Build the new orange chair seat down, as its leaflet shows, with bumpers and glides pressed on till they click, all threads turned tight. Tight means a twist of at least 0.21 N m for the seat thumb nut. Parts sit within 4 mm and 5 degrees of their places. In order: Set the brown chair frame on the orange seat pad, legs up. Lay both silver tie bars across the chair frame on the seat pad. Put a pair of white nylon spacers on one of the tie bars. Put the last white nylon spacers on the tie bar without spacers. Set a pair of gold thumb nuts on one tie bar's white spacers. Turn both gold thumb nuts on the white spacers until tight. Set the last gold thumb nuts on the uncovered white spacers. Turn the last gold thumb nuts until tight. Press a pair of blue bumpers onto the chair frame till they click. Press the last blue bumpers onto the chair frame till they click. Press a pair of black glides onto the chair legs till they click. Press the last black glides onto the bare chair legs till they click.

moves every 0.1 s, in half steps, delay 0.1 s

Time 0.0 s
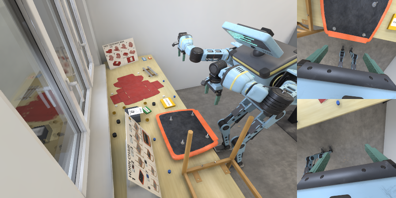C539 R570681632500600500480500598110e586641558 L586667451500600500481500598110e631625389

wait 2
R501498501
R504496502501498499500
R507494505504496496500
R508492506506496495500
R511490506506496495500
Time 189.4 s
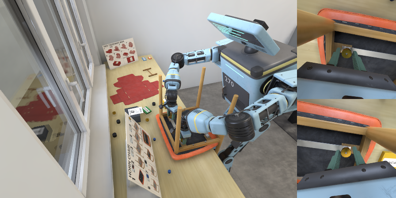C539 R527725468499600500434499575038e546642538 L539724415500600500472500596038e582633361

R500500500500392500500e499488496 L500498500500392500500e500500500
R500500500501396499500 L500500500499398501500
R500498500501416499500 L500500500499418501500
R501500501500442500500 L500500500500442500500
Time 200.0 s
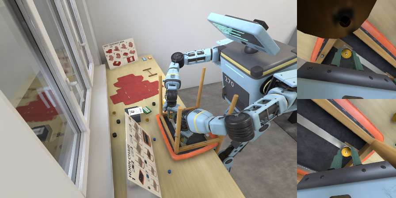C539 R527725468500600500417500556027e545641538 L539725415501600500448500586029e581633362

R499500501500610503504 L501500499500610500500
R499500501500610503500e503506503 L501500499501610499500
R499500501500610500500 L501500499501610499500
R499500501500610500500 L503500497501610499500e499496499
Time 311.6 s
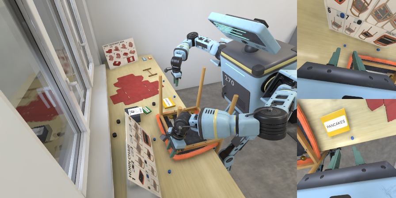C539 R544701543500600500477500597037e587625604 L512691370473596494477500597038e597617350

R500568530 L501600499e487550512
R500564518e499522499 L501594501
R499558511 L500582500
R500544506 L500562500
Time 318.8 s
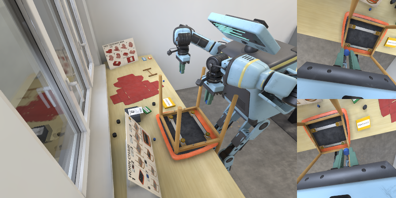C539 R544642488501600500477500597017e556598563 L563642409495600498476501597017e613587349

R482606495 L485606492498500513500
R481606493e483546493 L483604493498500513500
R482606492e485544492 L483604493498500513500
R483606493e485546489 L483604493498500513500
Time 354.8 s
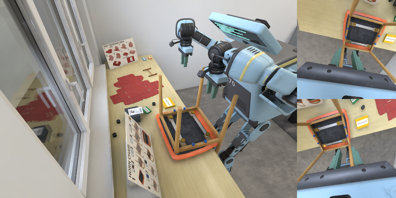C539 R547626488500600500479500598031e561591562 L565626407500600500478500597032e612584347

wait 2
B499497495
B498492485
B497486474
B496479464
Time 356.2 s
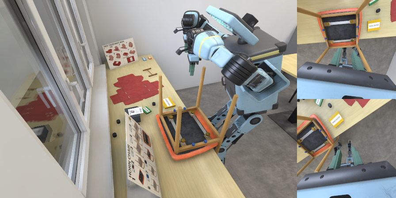C539 R563626548500600499512501599031e600591614 L553626466500600499511501599032e578584394

L500500497501500501500 B494474452
L500500497 B495478460
B496482469
B498488480
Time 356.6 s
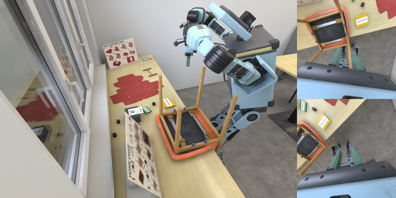C539 R576626573500600499527501596031e622591632 L555626493500600500525500597032e568585418

B499495490
hold
hold
hold
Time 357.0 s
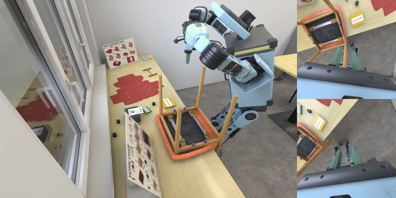C539 R580626579500600499530501595031e629591636 L556626500500600500529500596032e566584424

hold
hold
hold
hold
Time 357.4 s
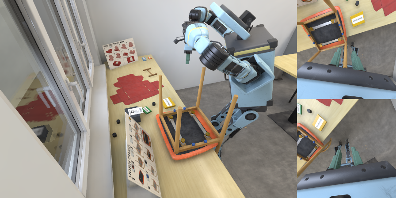C539 R580626578500600500530500595031e628591636 L556626500500600500529500596032e566585424

L490520504501500501518
L480542510
L469564514501500504500
L462580517501500507500
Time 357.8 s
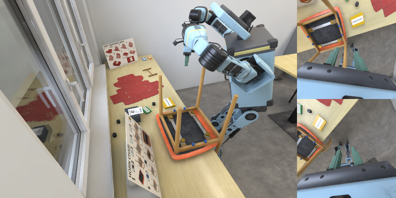C539 R580626578500600500530500595031e628591636 L554631500499600501529500596050e565587425

L458588519501500507500e478532514
L458590519504500507500e479532516
L456590520504500507500e478534514
L455590521502500509500
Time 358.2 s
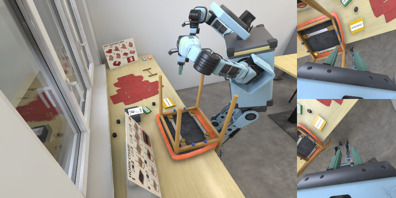C539 R580626578500600500530500595031e628591636 L545649504494600501529500596050e560594427

L452590521502500509500
L449584521504500507500
L446584524504500507500
L443582526502500509500e482538534
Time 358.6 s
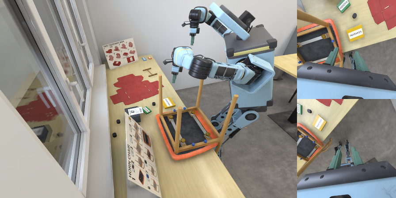C539 R580626578500600500530500595031e628592636 L534669509489599503529500596050e555603432

L440580526502500509500e483538539
L436576527502500509500e485542540
L434576529504500507500e484550546
L430570533504500507500e489546547
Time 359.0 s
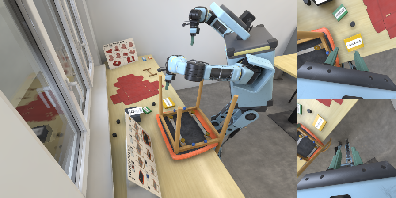C539 R580626578500600500530500595031e628591636 L521687514484599504529501596050e551612441

L429570531502500509500e491548550
L429570531502500509500e494552553
L431566531504500510500e498554555
L437568529502500509500e502558557
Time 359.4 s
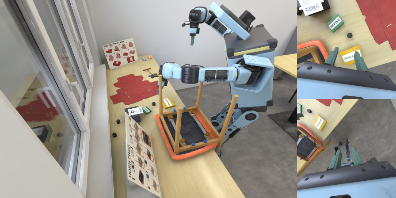C539 R580626578500600500530500595031e628591636 L506702521478597506529500596050e549623452

L450570522502500506500e507556550
L468572515
L483556507501500504500
L493538504
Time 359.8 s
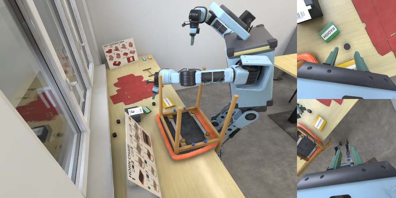C539 R580626578500600500530500595031e628591636 L495717526475597508529500596050e550636463

L497518500
L499506499
hold
hold
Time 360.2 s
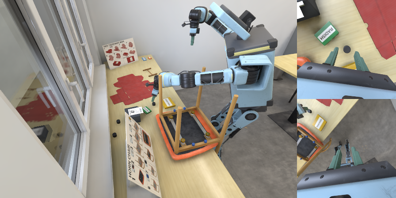C539 R580626578500600500530500595031e628591636 L494723526473596508529500596050e551640465

L501522504
L501542507501498499500
L501552507
L500550506
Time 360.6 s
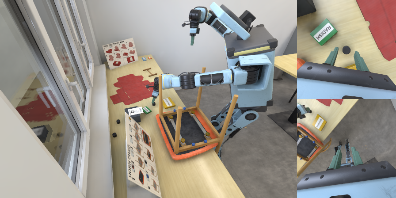C539 R580626578500600500530500595031e628591636 L494729527474596508529500596050e552643467

L503544503
L501534501
L500518500
hold
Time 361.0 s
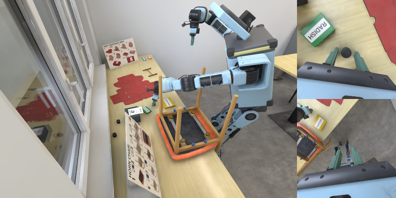C539 R580626578500600500530500595031e628591636 L494737528474596508528500596050e554650471

hold
L499502499499500501460
L499504499499502501460
L500502500500502500460
L499500499501500501464
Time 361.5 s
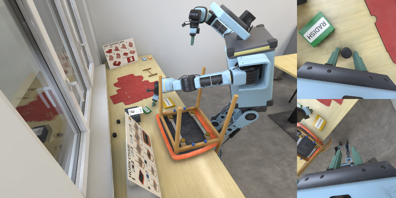C539 R580626578500600500530500595031e628591636 L494738528473596508529500596035e555651471

hold
L500500500500500500500
hold
hold
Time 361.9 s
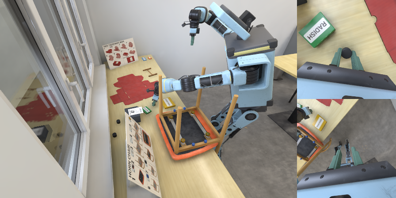C539 R580626578500600500530500595031e628591636 L494738527473596508529500596029e554651471

hold
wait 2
L500476500e493476495
L500452500e487460485
L497434500e484452479
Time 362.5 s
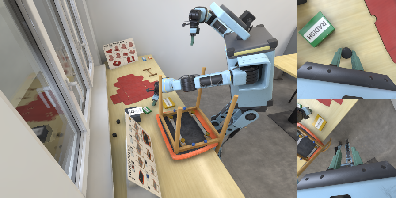C539 R580626578500600500530500595031e628591636 L494736528473596508529500596029e554649471

L501434499e484454476
L500416500e485444474
L506408498e488438471
L529410488499500496500
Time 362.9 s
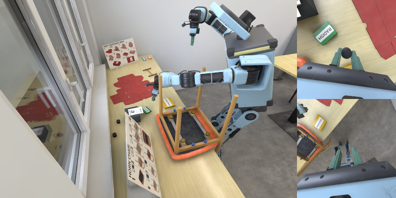C539 R580626578500600500530500595031e628591636 L494721528473596508529500596029e550638465

L555418475499500493500
L570424467498500491500
L573426465496500490500e501440441
L573428465496500490500e506440444
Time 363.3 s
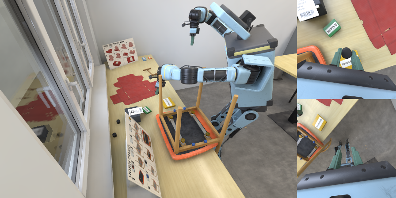C539 R580626578500600500530500595031e628591636 L505702523476597508529500596029e549624453

L574428466496500490500
L573426468496500490500
L570422467496500490500
L566418469496500490500e518452457
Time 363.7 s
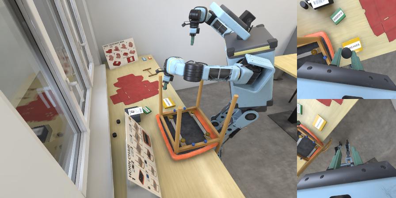C539 R580626578500600500530500595031e628591636 L521686516482598505529500596029e551612441

L563416471496500490500e521448463
L560412474498500491500
L555410475498500491500
L550406478496500490500
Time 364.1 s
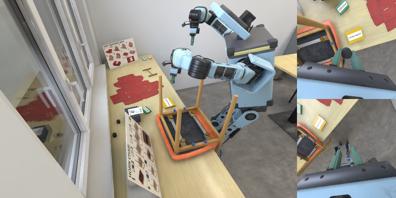C539 R580627578500600500530500595031e628591636 L535668509488599504530500596029e555602432

L548404479496500490500
Re500500500 L547404480498500491500e525456483
L547404480498500491500e526456485
L544408480498500491500e525460489
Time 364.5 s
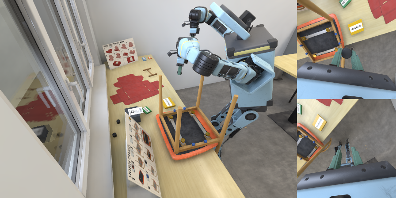C539 R580626578500600500530500595031e628591636 L545647504494600502530500596029e560593427

L539414481498500491500
L531434486498500494500
L519460491499500496500
L509480498
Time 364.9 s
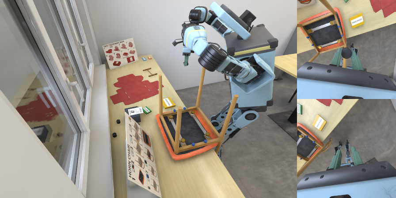C539 R580626578500600500530500595031e628591636 L554629500499600501530500596029e565586424

L503492500499500499500
hold
hold
hold
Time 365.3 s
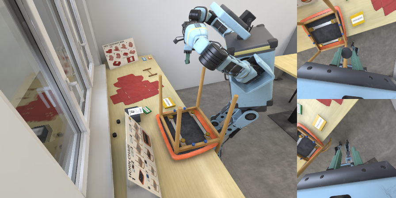C539 R580626578500600500530500595031e628591636 L555626500500600500530500595029e566585425

B501499503
B501498509
B502496516
B504494523
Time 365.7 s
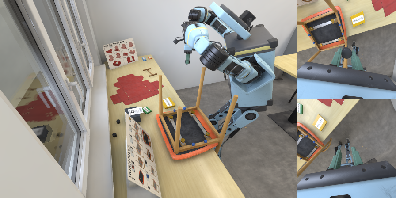C539 R579626577500600500529500596031e627591636 L555626499500600500528500596029e567585424

B505492530
B506490536
B506489541
L500500500 B507487547
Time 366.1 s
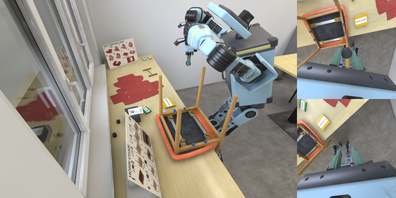C539 R571626574500600500519500598031e615591636 L556626493500600500519500598029e573585420

B508486552
B510485557
B511484562
B511482567
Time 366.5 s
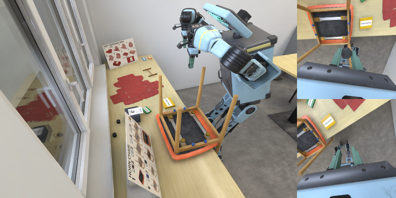C539 R560626565500600500503500600031e594591635 L558626483500600500502500600029e587585414

B512481571
B512481574
B513480577
B513479580
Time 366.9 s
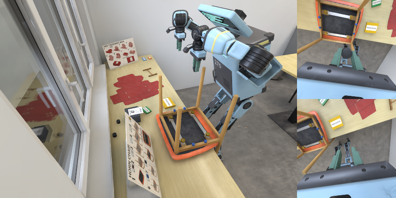C539 R548626552500600500481500598031e566591627 L563626471500600500480500598029e606585410

B514479581
B514479583
B514478584
B514478584
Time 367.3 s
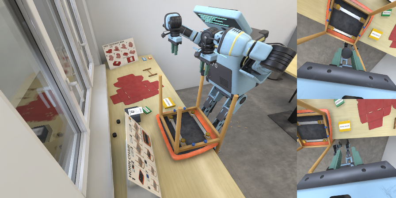C539 R537626533500600500457500590031e537591610 L573626458500600500457500590029e629585410

B515478584
B515478583
B514479582
B513480580
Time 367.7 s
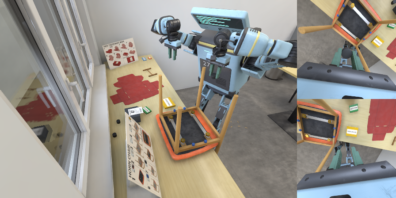C539 R531626512500600500436500577031e511591587 L584626449500600500435500576029e651585416

B513480578
B513480576
B512481572
B511482568
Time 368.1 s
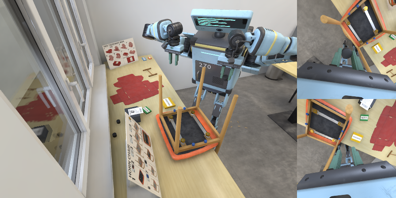C539 R532626491500600500419500559031e494591559 L598626443500600500419500559029e671585427

B510483564
B510484560
B509486555
B508487549
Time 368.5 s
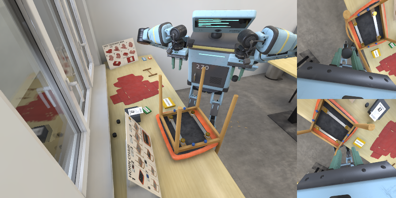C539 R535626475500600500410500543031e485591534 L609626440500600500409500542029e684585439

B507488543
B506490538
B505492532
B504493525
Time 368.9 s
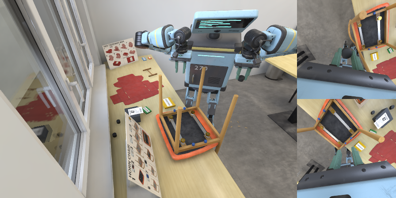C539 R539626465500600500405500531031e482591516 L617626440500600500405500530029e692585449

B503495519
B502497512
B501499505
hold
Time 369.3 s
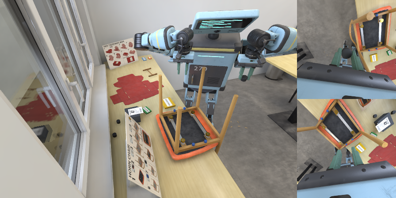C539 R541626461500600500403500526031e481591507 L620626440500600500403500526029e695585453

hold
hold
hold
R476506497499504501518
R451514493496508504500
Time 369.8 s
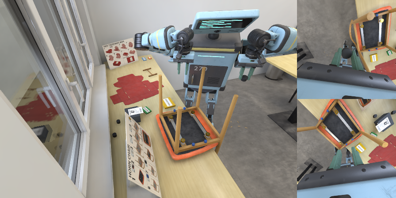C539 R541626461500600500404500526031e481591507 L620626440500600500403500526029e695585453

R426520488494512505500
R409524484493514507500
R399528482491516508500
R396528485491518508500e466528546
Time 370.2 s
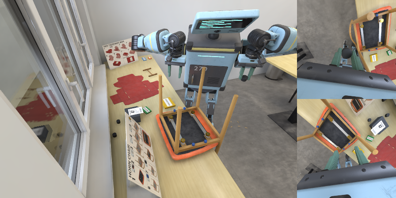C539 R526630459497600496406498534049e475596514 L620626440500600500403500526029e695585453

R396528485491518508500e470522548
R398526484490516506500
R398528484491516508500
R395528484491518508500
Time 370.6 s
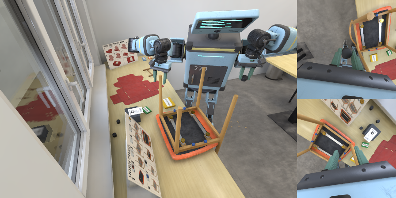C539 R503636455491599490411496546049e468602523 L620626440500600500403500526029e695585454

R396528485491518508500
R398528484490516509500
R398528484490516509500e488520526
R398530484491518508500e492516521
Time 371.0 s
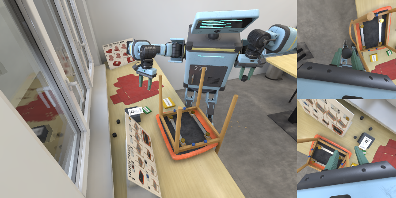C539 R481643451483597485418495557049e464609530 L620626440500600500403500526029e695585454

R399536485491518508500e493514517
R402544485491516508500
R407552486491516508500
R415560485491516508500
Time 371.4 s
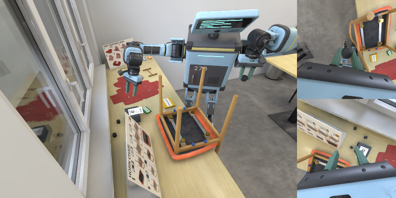C539 R458650448476595481427495568049e462612534 L620626440500600500403500526029e695585454

R421570487491516508500
R428578488491516508500
R438584491490514506500
R447590491490512506500
